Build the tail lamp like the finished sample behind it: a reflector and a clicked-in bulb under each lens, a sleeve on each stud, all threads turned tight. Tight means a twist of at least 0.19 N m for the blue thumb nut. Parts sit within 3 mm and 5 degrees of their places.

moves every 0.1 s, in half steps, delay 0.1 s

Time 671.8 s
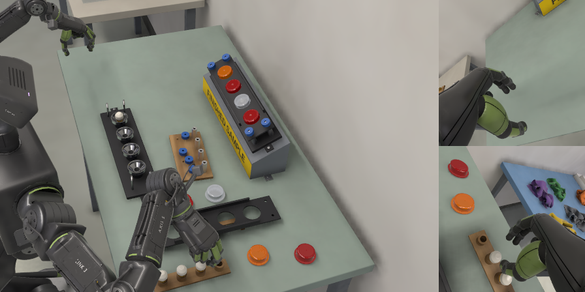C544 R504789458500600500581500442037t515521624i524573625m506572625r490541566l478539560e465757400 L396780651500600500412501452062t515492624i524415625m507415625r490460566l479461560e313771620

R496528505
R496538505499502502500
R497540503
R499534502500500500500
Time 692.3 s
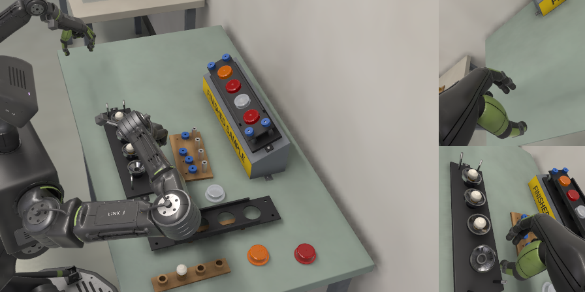C544 R464789541499600501532500595037t515521624i524573625m506573626r490540562l479539556e489743450 L396780651500600500412501453062t515492624i524415625m507415625r490460566l479461560e313771620

R576496422498512499500e480528407
R576496422498512499500l500500501
R573496417498512499500r500500501
R566494412500512500500l500501501
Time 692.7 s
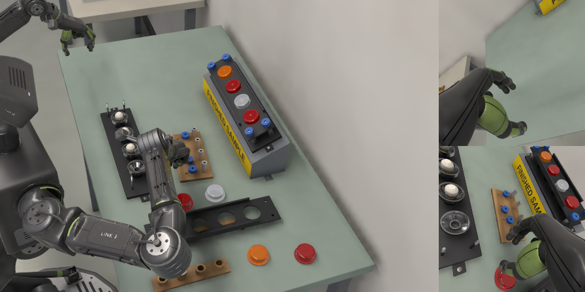C544 R481788524500600500540500592037t515521624i524573625m507573626r490540565l479538558e485749429 L396780651500600500412500452062t515492624i524415625m507415625r490460566l479461560e313771620

R552498405500512500500
R535500398498512499500
R518500392498510499500
R508502391500510500500
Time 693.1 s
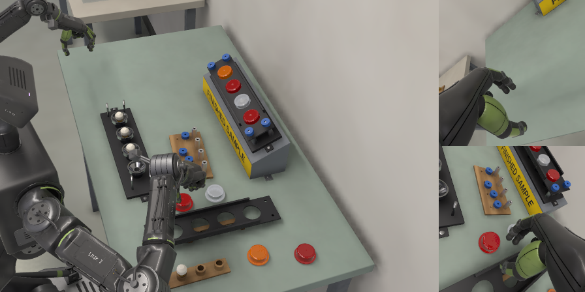C544 R490788503500600500548500588037t515521624i524573625m507573626r490540566l479539559e475757410 L396780651500600500412501452062t515492624i524415625m507415625r490460566l479461560e313771620

R504502392500510500500
R504502392498510499500
R506504392497510501500
R506504392499510502500e417552456
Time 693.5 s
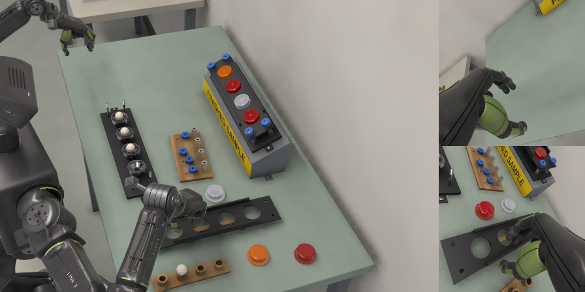C544 R491789479501600500555500584037t515521624i524573625m507573626r490540566l479539559e458767394 L396780651501600500412501452062t515492624i524415625m507415625r490460566l479461560e313771620

R504502396500510500500
R505502407498510499500
R505504428497508501500
R502502454
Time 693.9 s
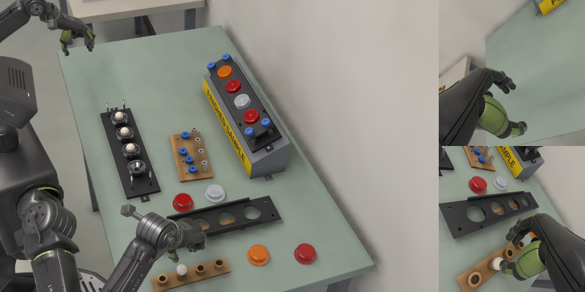C544 R492790458501600500561499579037t515521624i524573625m507573626r490540566l479539559e441777386 L396779651501600500412501452062t515492624i524415625m507415625r490460566l479461560e313771620

R503500478
hold
hold
hold
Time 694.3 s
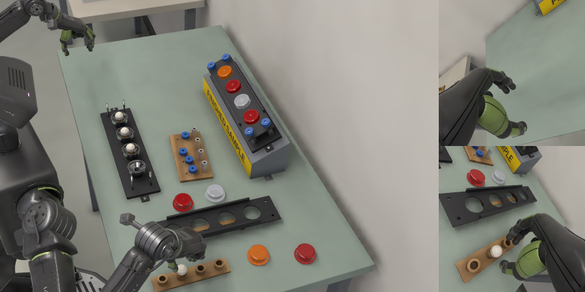C544 R492790453500600500561500579037t515521624i524573625m507573626r490540566l479539559e436779385 L396779651501600500412501452062t515492624i524415625m507415625r490460566l479461560e313771620

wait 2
R503500503
hold
R503500503
R501500503500502500500
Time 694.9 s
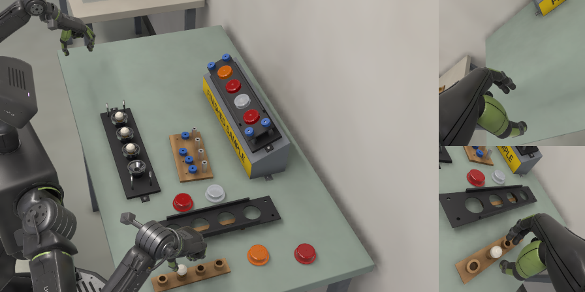C544 R492790454500600499561500579037t515521624i524573625m507573626r490540566l479539559e437779385 L396779651500600500412501452062t515492624i524415625m507415625r490460566l479461560e313771620

R502500501
R502502501
R501512503
R500524506
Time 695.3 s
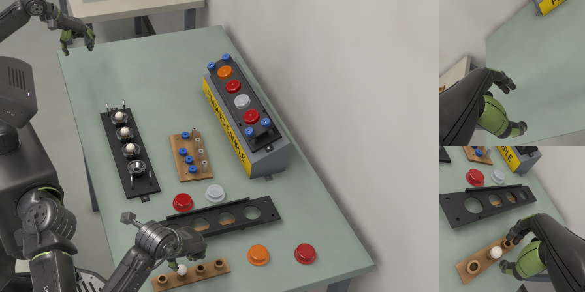C544 R492790454500600499562500579037t515521624i524573625m507573626r490540566l479539559e437779385 L396779651500600500412501452062t515492624i524415625m507415625r490460566l479461560e313771620

R500534506e486512498
R499540504e485514499
R499534502
R499524502t500506500i500495501m500493500
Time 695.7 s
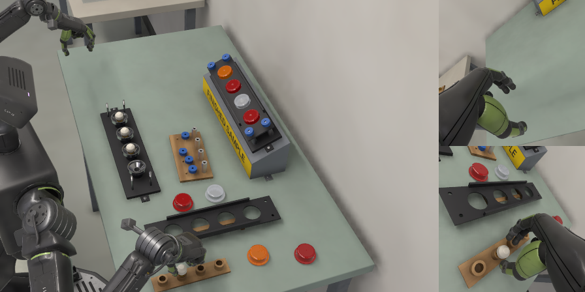C544 R492798455500600499562500579037t515521624i524573625m507573626r490540566l479539559e434781385 L396780651500600500412501452062t515492624i524415625m507415625r490460566l479461560e313771620

R502512501t500512500i500489501m500487500
R502506501t500512500i500488500m500488500
Rt501504499i499497499m500498499
Rt501508497i499497498m499497497r500501498l500500499
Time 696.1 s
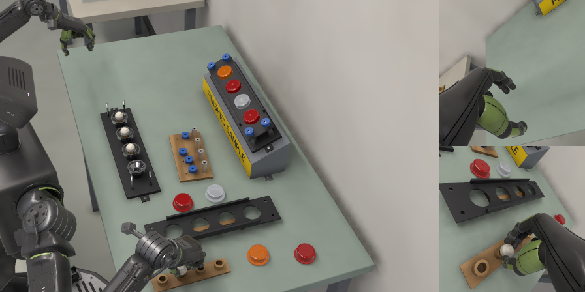C544 R492800455501600500562500579019t515529625i524563626m507563626r490540566l479539559e432782384 L396779651501600500412501452062t515492624i524415625m507415625r490460566l479461560e313771620

Rt502515495i499495498m499494497r500500497l501500497
Rt501516495i499492498m500492497r500500497
R502496501r500500497l501501497
R503478503i499491498m500492497r500500497
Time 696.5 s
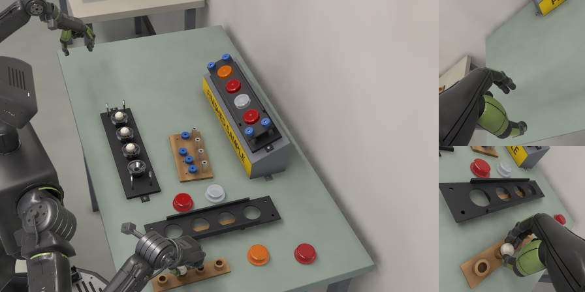C544 R492801455500600500562500579017t515531624i524564625m506563625r490540563l479539556e432782384 L396779651501600500412501452062t515492624i524415625m507415625r490460566l479461560e313771620

R503458511502498501500r500500497l500500498
R496452543502490501500r500500497l500500498
R492456575499484502500
R491468598499478502500t501515495r500501498l500501498
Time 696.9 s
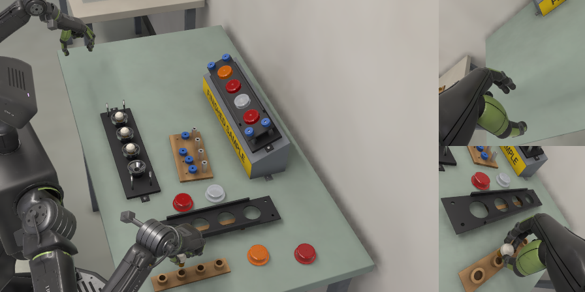C544 R491792461500600500558500581017t515531624i524563626m506562625r490540559l479540554e438779385 L396779651501600500412501452062t515492624i524415625m507415625r490460566l479461560e313771620

R491478606500476500500
R489482610500476500500
R487482610502474501500r500501498l500501499
R486482609502474501500
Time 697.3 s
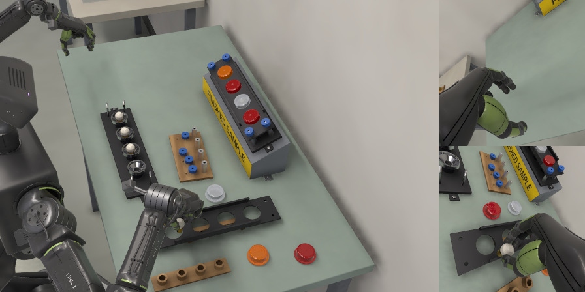C544 R488787484500600499542501591017t515531624i525563626m506562625r490541558l479541552e457768394 L396780651500600500412501452062t515492624i524415625m507415625r490460566l479461560e313771620

R482484606502476501500e573450568
R469486601502474501500i498492497r499502499e562448573
R456486597503474499500
R441488590503474499500
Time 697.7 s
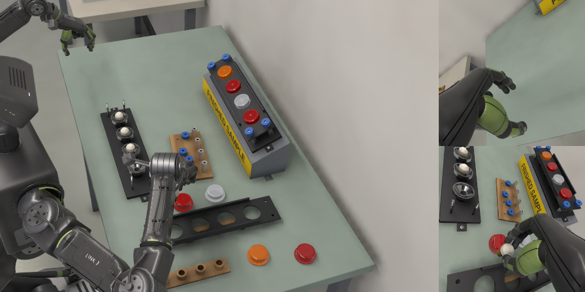C544 R481784510500600500522501598017t515531624i524564625m506562625r490543556l478542551e476754413 L396780651500600500412500452062t515492624i524415625m507415625r490460566l479461560e313771620

R433488583502472501500
R428492580502472501500e537464581
R428498580502474501500e531462586
R431508576500474500500e528470589
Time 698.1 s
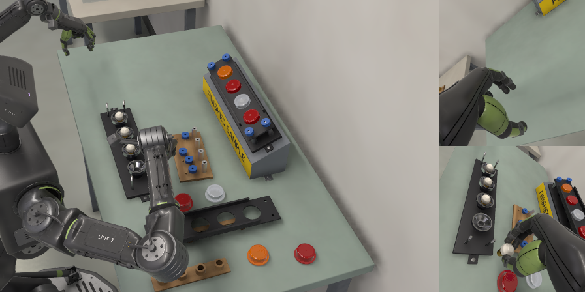C544 R468782526500600500503500600017t515531624i524564625m506562625r490543556l478542551e483748426 L396780651500600500412501452062t515492624i524415625m507415625r490460566l479461560e313771620

R438514568500476500500e523480585
R452514550502482501500
R469510530502490501500
R486506512502496501500
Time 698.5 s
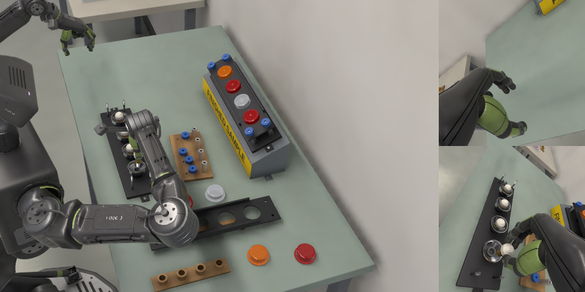C544 R455786540500600499487501599017t515531624i524564625m506562625r490543556l478542551e488743446 L396780652500600500412500452062t515492624i524415625m507415625r490460566l479461560e313771620

R496500501502498501500
R501498498
hold
R501502498
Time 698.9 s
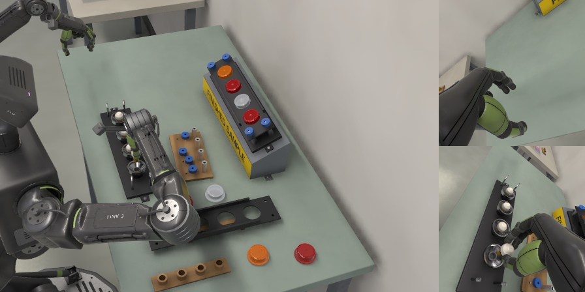C544 R455786540500600500487500599017t515531624i524564625m506562625r490543556l478542551e489743447 L396780651500600500412500452062t515492624i524415625m507415625r490460566l479461560e313771620

R499516496503500499500
R500532494
R500540494503500499500
R501540496
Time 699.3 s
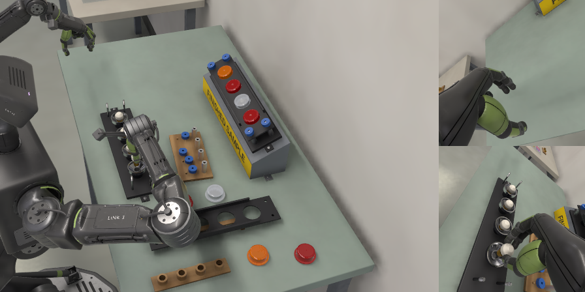C544 R455791540500600501486499599017t515531624i524564625m506562625r490543556l478542551e489745446 L396780651500600500412501452062t515492624i524415625m507415625r490460566l479461560e313771620

R501536498503500499500
R501530498e502508501
R499516497
R501504498
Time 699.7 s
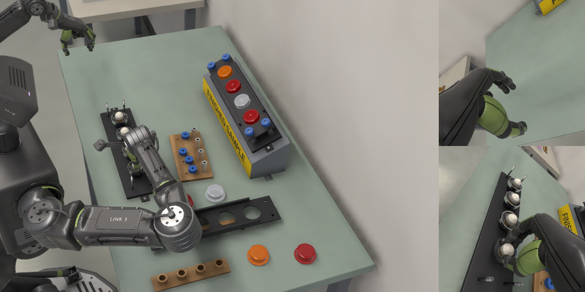C544 R455798540501600503487498599017t515531624i524563625m506562625r490543556l478542551e490748446 L396780651500600500412501452062t515492624i524415625m507415625r490460566l479461560e313771620

hold
hold
R501498498t500508498i499496499m500496499
R501494498t500499500i500499500m500499500
R501492498t500498500i500502500m500502500
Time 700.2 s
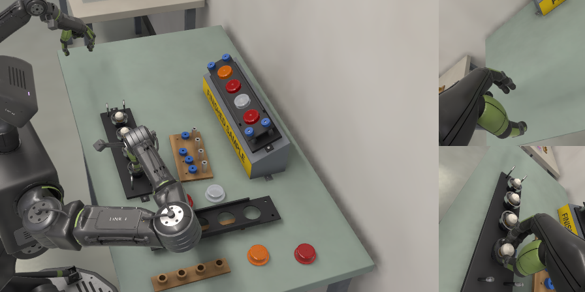C544 R455798540501600502487498599018t514531624i524564625m506563625r490543556l478542551e490748446 L396780651500600500412500452062t515492624i524415625m507415625r490460566l479461560e313771620

R501490498t500496500i500504500m500504500
R501482498t500495500i500507500m500508500r500499502l500499501
R501472498t500495500i500505500r501497503l500500503
R501462498t501497500r500499505l500499504
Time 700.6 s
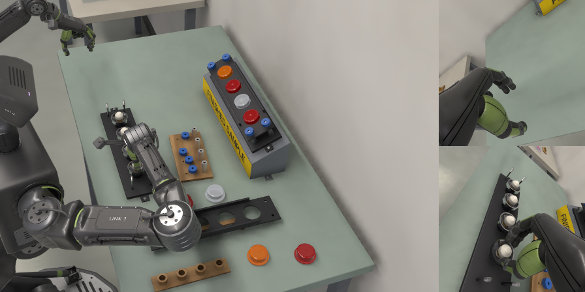C544 R455795540501600503487498599029t514525624i524569625m506569625r490542557l478541552e490748445 L396780651500600500412500452062t515492624i524415625m507415625r490460566l479461560e313771620

R501458498r500499504
R501470498l501498504
Rt500499501r500500502
Rr500500502l501499503
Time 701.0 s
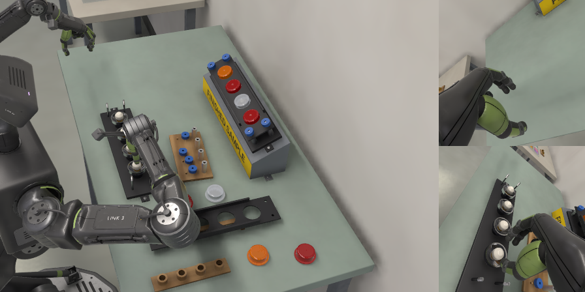C544 R455788540501600503486498599033t515523624i524571625m506571625r490541562l478539557e489745445 L396780651500600500412501452062t515492624i524415625m507415625r490460566l479461560e313771620

Rr500500502
Rr500500502
Rr500500502l500500501
R499500496r500500502
hold
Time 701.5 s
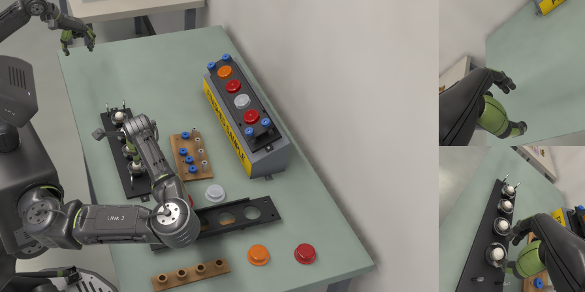C544 R455788540501600502486498599033t515523625i524571625m506571625r490541565l479539559e489745445 L396780651500600500412500452062t515492624i524415625m507415625r490460566l479461560e313771620

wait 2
Rt504502500i500504501m500501500
Rt529515497i501524500m500513503r500499507l500500501
Rt548535485i502546492m500541502r499507532l499501516
Rt545553468i502555480m499559492r494547553l493522540
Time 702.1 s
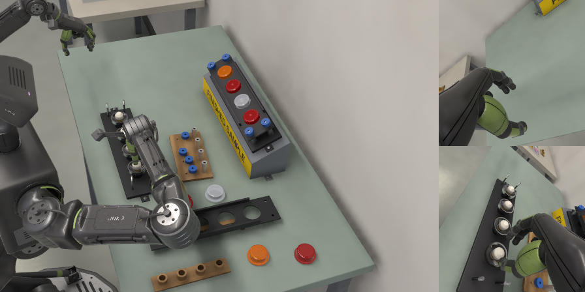C544 R455788540501600502487498599036t525527625i524579626m506575626r490540568l478539560e489745445 L396780651500600500412500452062t515492624i524415625m507415625r490460566l479461560e313771620

Rt518560457i501545474m498559478r494592531l483566535
Rt493548463m498535480r494589499l481579506
Rt486526480l486556484
Rt491507496i499499501m499502498
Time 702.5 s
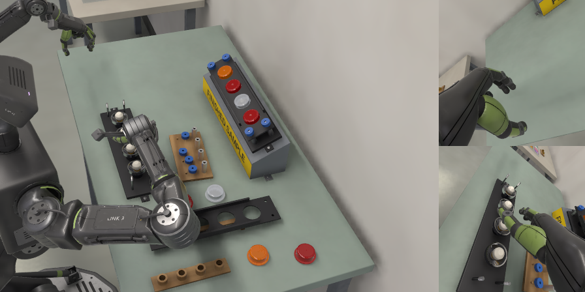C544 R455788540501600502486498599034t568593581i526639602m505644611r484624614l462600602e489745445 L396780651500600500412500452062t515492624i524415625m507415625r490460566l479461560e313771620

Rt497493507i493477518m499483511r500494504l498503497
Rt494478513i491445528m499430514r502454517l502484511
Rt483465511i493422520m501404481r505413497l512441513
Rt471457500i498430505m503425454r506418459l519423482
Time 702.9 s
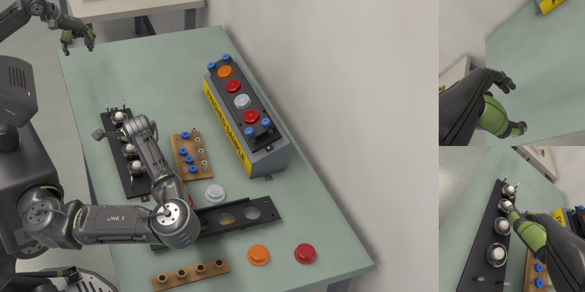C544 R455788540501600502486498599009t556593584i520616619m503618623r484622614l458615591e489745445 L396780651500600500412500452062t515492624i524415625m507415625r490460566l479461560e313771620

Rt472464493i500464498m502470457r505454452l515443463
Rt483479494i501486497r502489471l510481463
Rt491490498m500499494
Rt496498497i500497499r500500494l501500494
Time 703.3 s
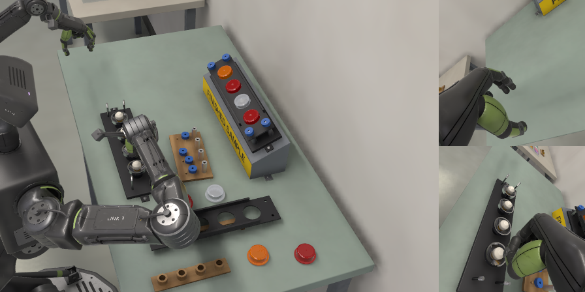C544 R455788540501600502486498599000t526547584i517551626m506544577r490540573l477538566e489745445 L396780651500600500412500452062t515492624i524415625m507415625r490460566l479461560e313771620

R501506498497500501500i500498499m500500498l500500498
R502518501t499500498
R501526503497500501500
R502526501497500501500i500499500r500500499
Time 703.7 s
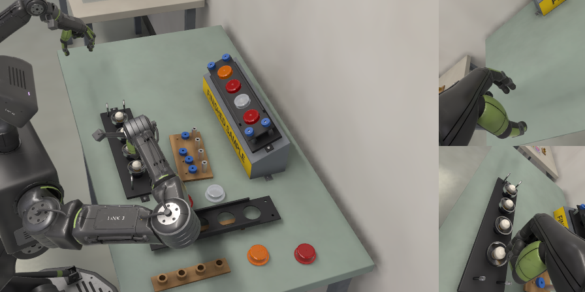C544 R455790540500600501487499599000t521545581i517548624m506544574r490540567l478539560e489746446 L396780651500600500412501452062t515492624i524415625m507415625r490460566l479461560e313771620

R501524498i500498500
R501520498i500499500e501504503
R499524496i500502501e501504503
R502530494e501506503
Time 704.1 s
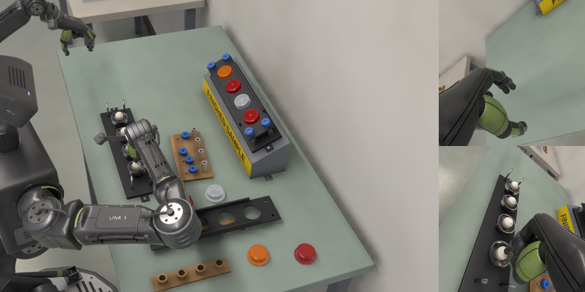C544 R455794541500600501487499599000t521545580i518544623m506544574r490540566l478539560e490747447 L396780651501600500412501452062t515492624i524415625m507415625r490460566l479461560e313771620

R501532492i499505502e503512503
Ri499505502e503510503
Ri499506502
Ri499508503
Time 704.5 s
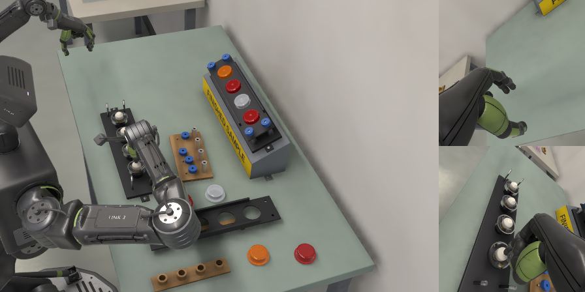C544 R455794541500600502487498599000t521544580i518543623m506544574r490540566l478539560e490747447 L396780651501600500412501452062t515492624i524415625m507415625r490460566l479461560e313771620

Ri499507503
R499518497494502500500i498510503
R495492509494508500500
R489480528496514501500i498511504
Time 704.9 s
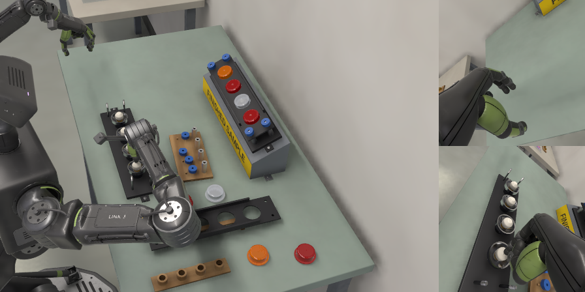C544 R455794542500600499489500599000t521544580i517548624m506544574r490540566l478539560e490745449 L396780651500600500412500452062t515492624i524415625m507415625r490460566l479461560e313771620

R484480549498522499500i499503501
R480490556498528499500i501496499
R479498552500528500500i501495499e485464571
R483504539500520500500
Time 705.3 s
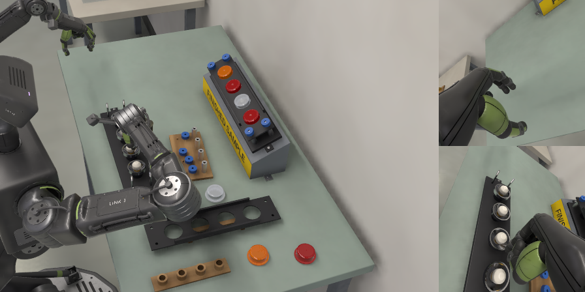C544 R450792553499600498508502600000t521545580i517549625m506544574r490540566l478539560e488738463 L396780652500600500412500452062t515492624i524415625m507415625r490460566l479461560e313771620

R491512522500512500500
R497520510
R499524502
R499528497500500500500
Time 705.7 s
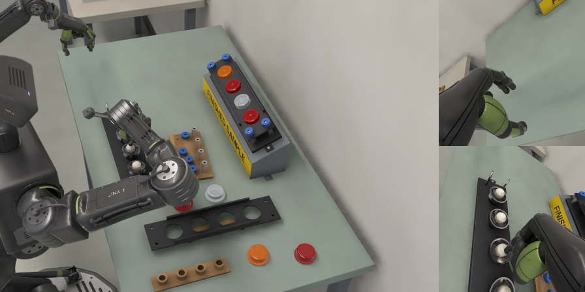C544 R449794557499600498513502599000t521545580i518545623m506544574r490540566l478539560e487737468 L396780651500600500412501452062t515492624i524415625m507415625r490460566l479461560e313771620

R498534493
R497536491i499506502
R497536489i498508503
Ri498510504
Ri498511504
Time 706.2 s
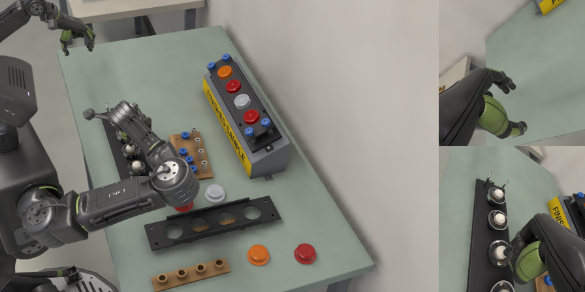C544 R450794558499600500514500599000t521544580i518541622m506544574r490540566l478539560e488738469 L396780651501600500412501452062t515492624i524415625m507415625r490460566l479461560e313771620

hold
R494520500i498510503
R487492521i498510503
R478478549i498510503e479476558
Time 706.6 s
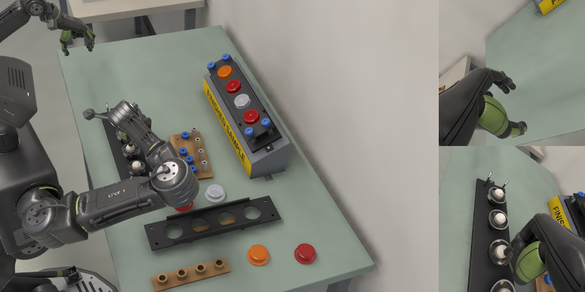C544 R449794558499600499514501599000t521544580i518542622m506544574r490540566l478539560e488738469 L396780651501600500412501452062t515492624i524415625m507415625r490460566l479461560e313771620

R468480572i499507502
R470496566501500498500i499503501
R479512544i500501500
R491520520i500499500
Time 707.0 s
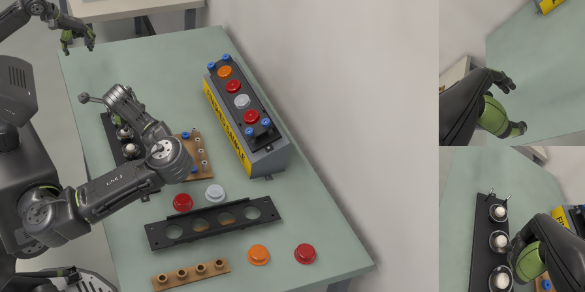C544 R443792571500600497513503599000t521544580i517549625m506544574r490540566l478539560e483735484 L396780652500600500412500452062t515492624i524415625m507415625r490460566l479461560e313771620

R497524503
R499528496
R498536493
R498538493i499506502
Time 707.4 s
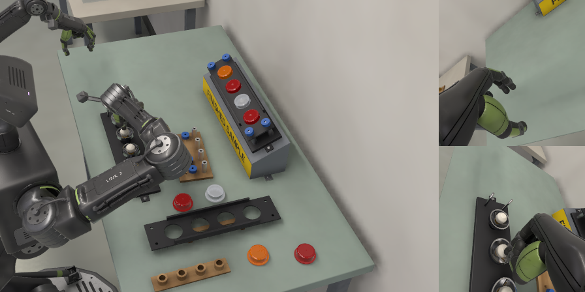C544 R443794575500600499514501599000t521544580i518543623m506544574r490540566l478539560e482736487 L396779651500600500412501453062t515492624i524415625m507415625r490460566l479461560e313771620

Ri499507503
R495538488i498509503
Ri498511504
Ri498512504
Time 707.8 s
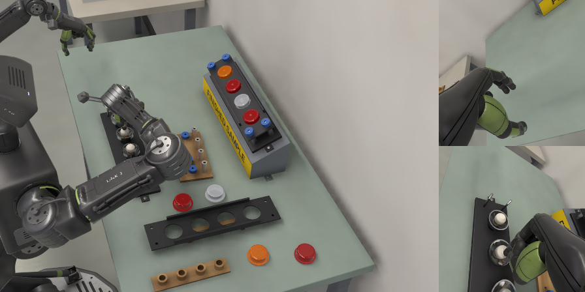C544 R443794575500600500514500599000t521544580i518541622m506544574r490540566l478539560e483737487 L396780651500600500412501452062t515492624i524415625m507415625r490460566l479461560e313771620

R493522502i498512504
R486492523i498510503
R476478549496500499500i498511504e467482550
R471480570499502497500e457486568
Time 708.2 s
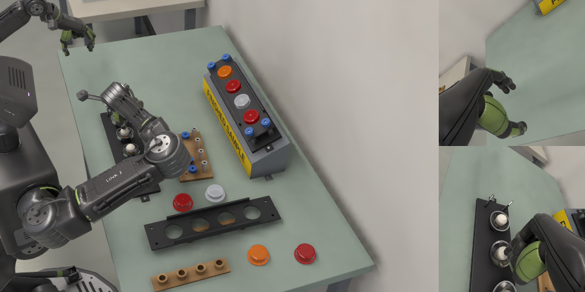C544 R441794577499600498514502599000t521544580i517547624m506544574r490540566l478539560e481737490 L396780651500600500412500452062t515492624i524415625m507415625r490460566l479461560e313771620

R473496565i500498500e462500563
R482512542i501496499
R494520519i501496499
R499522504502502501500
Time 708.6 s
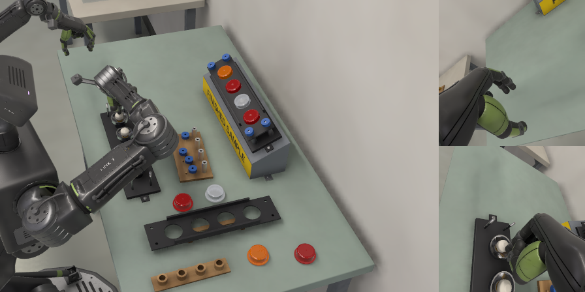C544 R436793591500600496514503599000t521545580i517550625m506544574r490540566l478539560e474736503 L396780652500600500412500452062t515492624i524415625m507415625r490460566l479461560e313771620

R499530497
R497536495
R496540494i499505502
hold
